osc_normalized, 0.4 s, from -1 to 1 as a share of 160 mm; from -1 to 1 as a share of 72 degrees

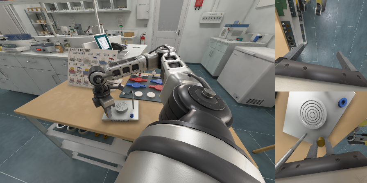R 361 -283 848, 0 0 -100, -93 38 0, 24. L 407 224 1171, 0 0 -100, 0 100 0, 110. Base. Head -62 36. Camera 81 -77 1212, 38 -71 -59, -88 -47 0

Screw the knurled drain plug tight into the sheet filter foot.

[0.002, 0.000, -0.001, 0.001, -0.002, 0.143, 0.38, 0.000, 0.000, 0.000, 0.000, 0.000, 0.000, -1.00, 0.000, 0.000, 0.000, 0.000, 0.000]
